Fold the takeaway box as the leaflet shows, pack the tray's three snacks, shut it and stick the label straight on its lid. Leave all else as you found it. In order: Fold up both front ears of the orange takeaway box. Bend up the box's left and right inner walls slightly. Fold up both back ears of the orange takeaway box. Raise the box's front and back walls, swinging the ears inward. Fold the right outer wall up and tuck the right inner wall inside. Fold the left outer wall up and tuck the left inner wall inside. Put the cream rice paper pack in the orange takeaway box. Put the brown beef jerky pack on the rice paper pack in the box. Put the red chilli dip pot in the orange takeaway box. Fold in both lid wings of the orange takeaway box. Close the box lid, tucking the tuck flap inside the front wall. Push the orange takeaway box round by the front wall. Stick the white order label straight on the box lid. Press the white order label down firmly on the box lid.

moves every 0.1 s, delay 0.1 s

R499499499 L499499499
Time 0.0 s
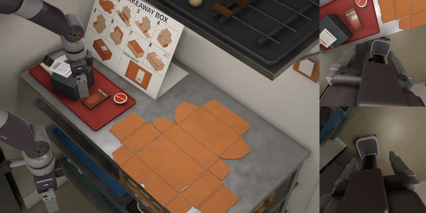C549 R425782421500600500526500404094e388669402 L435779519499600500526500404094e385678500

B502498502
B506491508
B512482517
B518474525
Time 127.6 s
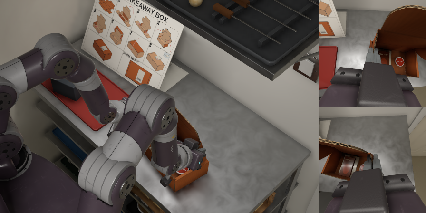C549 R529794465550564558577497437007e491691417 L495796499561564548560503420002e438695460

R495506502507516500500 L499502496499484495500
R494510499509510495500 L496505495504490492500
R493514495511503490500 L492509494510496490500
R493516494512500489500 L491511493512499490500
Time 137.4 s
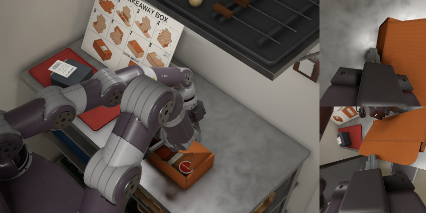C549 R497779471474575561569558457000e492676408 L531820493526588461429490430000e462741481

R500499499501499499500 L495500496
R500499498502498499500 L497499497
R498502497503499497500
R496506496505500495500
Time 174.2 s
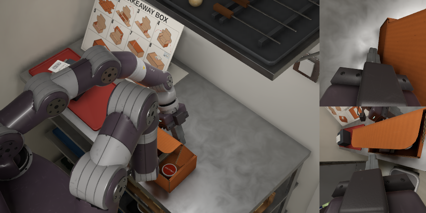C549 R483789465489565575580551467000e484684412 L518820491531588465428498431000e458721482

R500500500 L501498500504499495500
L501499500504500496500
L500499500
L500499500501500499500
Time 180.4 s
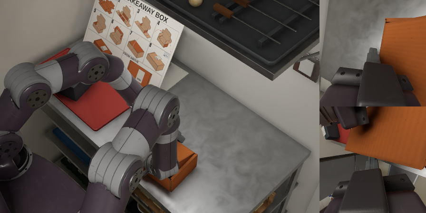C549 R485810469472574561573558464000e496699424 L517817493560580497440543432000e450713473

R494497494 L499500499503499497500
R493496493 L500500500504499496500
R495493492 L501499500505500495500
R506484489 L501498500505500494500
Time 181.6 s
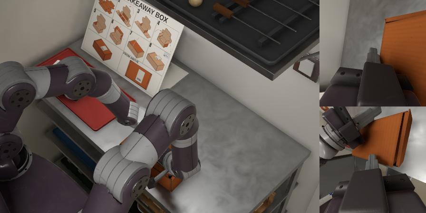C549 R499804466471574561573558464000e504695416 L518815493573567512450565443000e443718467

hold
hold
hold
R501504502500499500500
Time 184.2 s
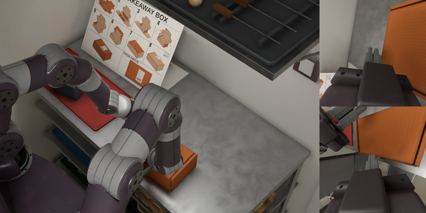C549 R482805470474575560576555464000e491694423 L498803501575564519454570446006e430706467

R451506510500500497500 L451493515506497498500
R457510510500500497500 L452493514506497498500
R476518512 L451492514506497498500e474491507
R496525514 L451492514506497499505e475492508
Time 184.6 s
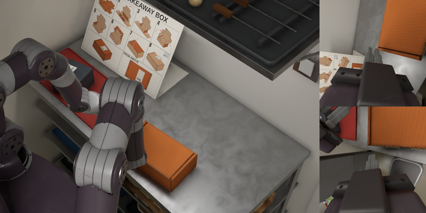C549 R465811475477577560577551463000e476698430 L477800508576559527458576450008e417702469

R510522518e503517510 L452493514506496499500e475492511
R515513522 L452493514506496498500e474494513
R514505526 L452493515506497498500
R512501530 L452494517506497498505
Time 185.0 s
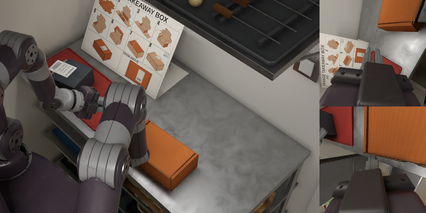C549 R469817486477577560577552464000e479706435 L456797515576555536462581455013e406700474

R512500531 L452496519506497498500
R514499530 L454497522506497498500
R516499529 L456499525506496499500
R517499527 L457500527506496499505
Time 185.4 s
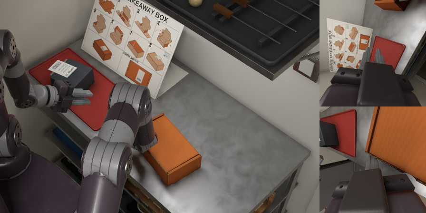C549 R475818499477577560577552464000e482710438 L435796525575549544467586461018e393702478

R519499525 L457501529506497498500
R521499525 L457502529506497498500
R523499524 L458502530506496499500
R524499522 L458502530506496499505
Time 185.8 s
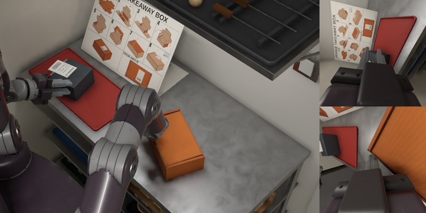C549 R484818511477577560577552464000e486715440 L417797538575543551471590467023e381709483

R526499520 L458502529506497498500
R527499518 L458502529507497498500
R528498517 L458502529507496499500
R527495515 L459502528506496499504
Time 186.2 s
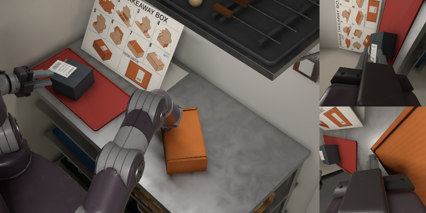C549 R496817520477577560577552464000e492723441 L399799552573536558475593475028e370718488

R516483510 L465501524505497499500
R505470504499500500500 L473500518504497499500
R505464492497498499500 L483500510
R513467479494495497500 L491499504
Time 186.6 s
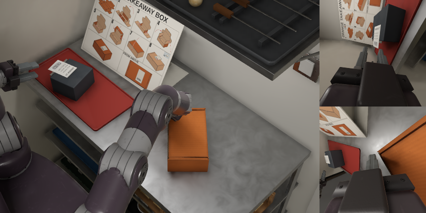C549 R501807522477578558578551463000e494717439 L387800561572531562477595479032e364725490

R524473469492493496500 L497498501501499500500
R532480462490492495500 L499498500
R535482459489491495500
R534483460488491495500
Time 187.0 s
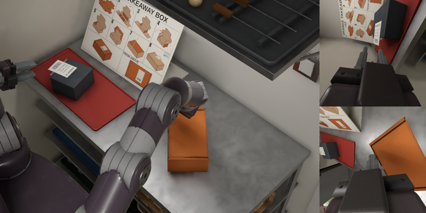C549 R514797507477586545585540467000e500706433 L386800561572531563477595479032e363725490

R528485467490492495500
R521489474493494496500
R513493483495497498500
R507496490497498499500
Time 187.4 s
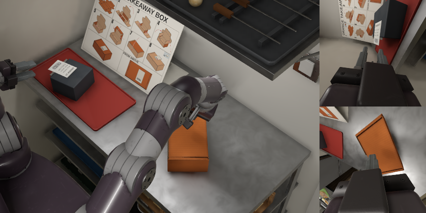C549 R524792496479592533590531470000e503703428 L386800561572531563477595479032e363725490

R502498495
hold
R500499498
hold
hold
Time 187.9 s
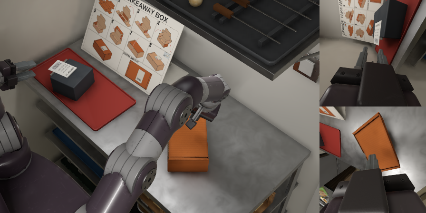C549 R525792495479593532590531471000e504703428 L386800561572531563477595479032e363725490

hold
L504506505505500495500
L508514511510501490500
L509518513511501488500
L509517513511500488500
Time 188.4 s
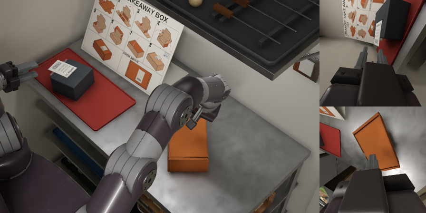C549 R525792495479592532590531471000e504703428 L389804565575518564486598488032e363740494

L511513512509499490500
L513509512507499493500
L514505512504500496500
L514502510
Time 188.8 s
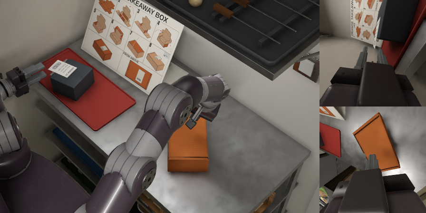C549 R525792495479592532591531471000e504703428 L394810571576501564499600500032e367755496

L508499506
hold
hold
L500499498500499500468
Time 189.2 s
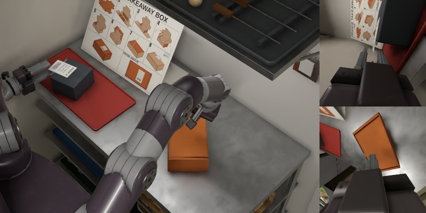C549 R525792495479593532590531471000e504703428 L397810574577500564500600500032e368755497

hold
hold
L500498499
hold
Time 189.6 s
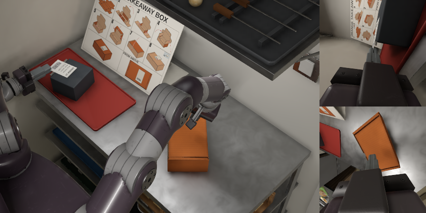C549 R525792495479593532590531471000e504703428 L397810573576500565500600500000e368755497

hold
hold
L497490500
R501499498 L496480501
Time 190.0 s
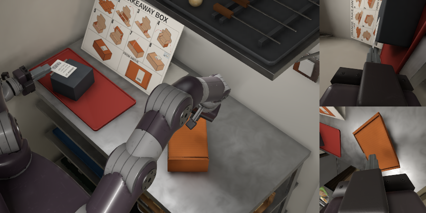C549 R525792495479593532590531471000e504703428 L397810573576500565500600500000e368754497

R502498498 L499471498
R502498498 L506469492500499500500
R502499498 L520476481500497500500
R502499498499500500500 L533486471500496501500
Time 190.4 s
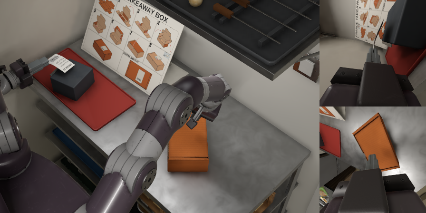C549 R525791495479593531591531471000e504703428 L398798572575500567500600500000e370740496

R503499499 L539492467499496501500
R502499499 L539494465499496500500
R501499499 L539495465500496500500
R501498498 L540495465500496500500
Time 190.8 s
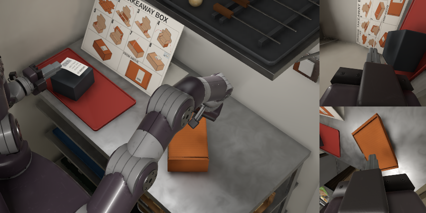C549 R526791495479593530590530470000e504704428 L414795558570502572499600498000e381729491

R502498498 L540495465499496501500
R502499498 L540495465499496501500
R502499498e501503500 L540496465499496500500e537491494
R502499499e501503500 L539497466500495500500e542494497
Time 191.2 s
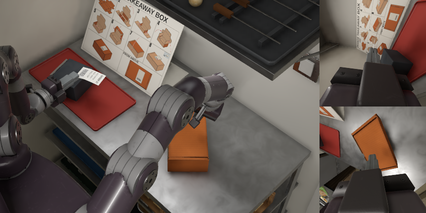C549 R527791495479593531591530470000e505704428 L432794543564505577497600496000e396723487

R502499499e501503501 L540498467500495500500e548496495
Re501502500 L541498468499496501500e553498487
R502499498 L541500469499496501500
R502498498 L542502470500495500500
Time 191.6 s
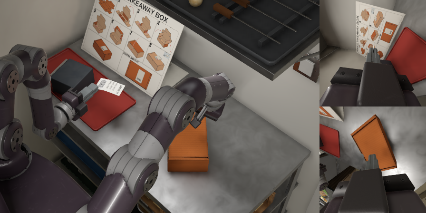C549 R528791495479593530590530470000e505705428 L449794529558507581496600494000e418721481

R502498499 L543503471500495500500
L543503471500496501500
R501499499 L543503472499495501500
L542504472499495501500
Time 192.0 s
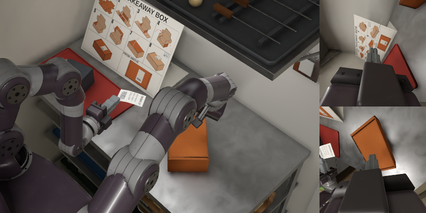C549 R529791495479593531590530470000e506705428 L468795516552508585496600494000e440723464

L543504472499495501500
L543504472499495501500
L542504471499495500500
L542504472499495500500
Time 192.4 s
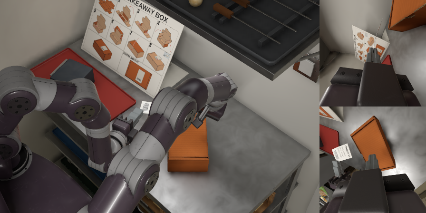C549 R529791495479593531590530470000e506705428 L488797503545509589496600492000e452725447

L542504473498496501500
L540504473498496501500
L533503477499496501500
L525502483499497501500
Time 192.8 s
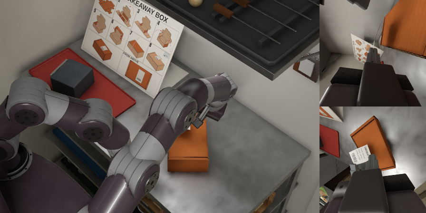C549 R529791495479593531590531470000e506705428 L506800491538511592496599490000e460730436

L515501490
L507500495
hold
L500499500500500500500
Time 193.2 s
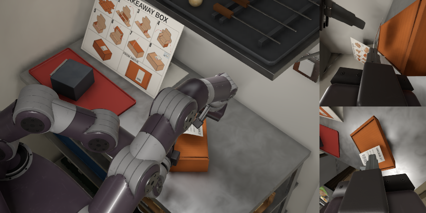C549 R529791495479593531590531470000e506705428 L512800487536512592495599489000e461731434

hold
hold
hold
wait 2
L497499500
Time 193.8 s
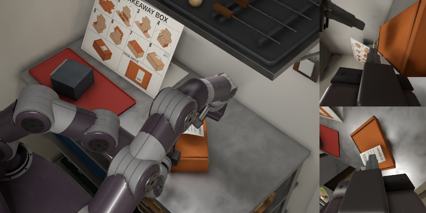C549 R529791495479593531590531470000e506705428 L512800487536512593495599489000e461731434

R498499500
hold
hold
hold
R499517500 L498508497500499499500
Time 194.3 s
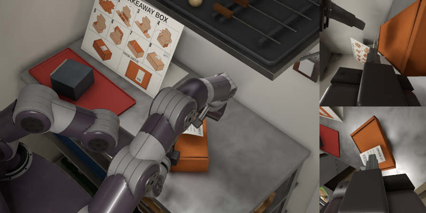C549 R529791495479593531590531470000e505705428 L512800487536512593495599489000e461731434

R498534500 L497517495
R499536501 L499518497
R499529500500500500500 L499514499
R498520499 L498508499
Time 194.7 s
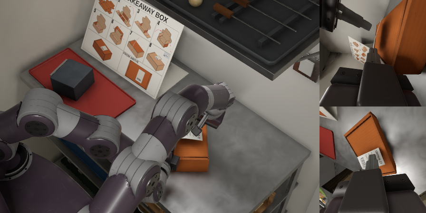C549 R529804496478593530590531470000e507715431 L512807486535512593496599489000e462738433

R499512499
R498508499 L499499499
R499506499 L499499499500500500516
R499503500 L499497500
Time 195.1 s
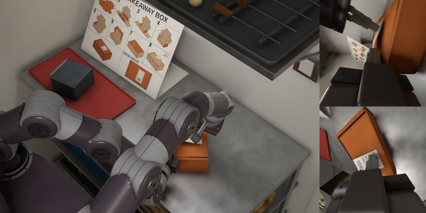C549 R529810495478593530590531470000e508718432 L512808486535512593496599489000e462739433

R499502500 L499496500
R499504500 L499497500
R499505500
R499505500
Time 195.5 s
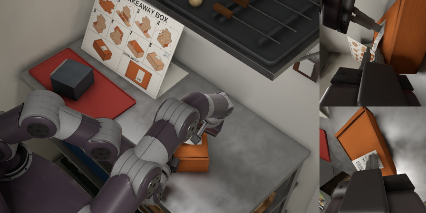C549 R529810495478593531590531470000e508718432 L511807486535512593496599489016e462738433

L499499500
L498499495
L496498489
L493497482
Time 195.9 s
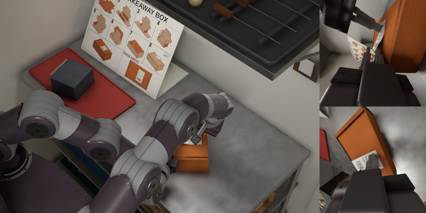C549 R529810495478593530590531470000e508719432 L511807484535512593496599489016e462738431

L490496480
L487495494
R499504500 L483494510
R499499500 L482494518
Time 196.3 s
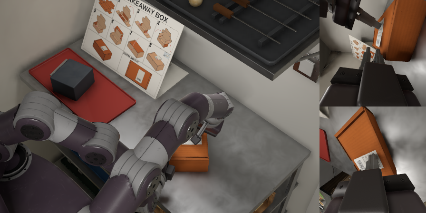C549 R529810495478593531590531470000e508719432 L506806480535512593496599489016e460734429

R497494500 L481493519499500500504
R488492500 L481493517e489489513
R479492499 L480493515499501501508
R480498499 L479494514498501501500
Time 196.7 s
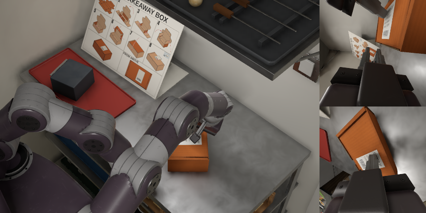C549 R526809496478593530590531470000e506714432 L498803488536513592495599487027e456729435

R487504500 L479495514496502501510
R495509500 L480496514495503502500
R498510500 L479496513494503503512
R499505499 L478496512494503503500
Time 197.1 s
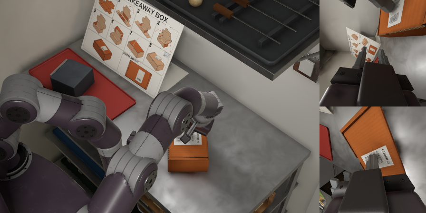C549 R521811496479593530590531470000e504714433 L489801494539521590492598481049e452721442

R499504499 L479496512494503503511
R499499499 L479496513493503503500
R497494499 L479496513493504503512
R488492499 L479496512494504503500
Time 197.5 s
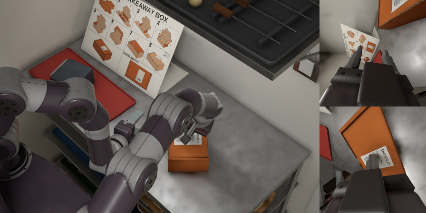C549 R521810496478593530590531470000e504714433 L480800500543532585486595472072e445713449

R479492500 L479496510494503503506
R481498499 L481496508495503503500
R488505499 L486497506496502502500
R495509500 L492498504
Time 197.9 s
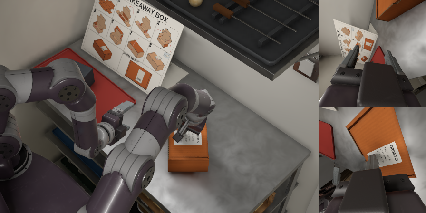C549 R514809496479593530590530470000e500710433 L472798504545541579480591465078e438706456

R499509499 L496499502499500500500
R500505499
L499499500
hold
